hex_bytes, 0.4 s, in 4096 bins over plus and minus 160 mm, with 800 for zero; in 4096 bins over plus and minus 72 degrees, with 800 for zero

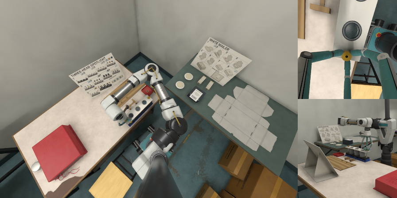R -197 860 134, 0 100 0, 48 0 -88, 19, tips 0 -17 198, 12 8 199, -14 8 199. Base. Camera 987, 0 93 36, 100 0 0

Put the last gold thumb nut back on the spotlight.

7F28028037FE7FFCA5E4280074883690D8A386C6F289E86A800800800
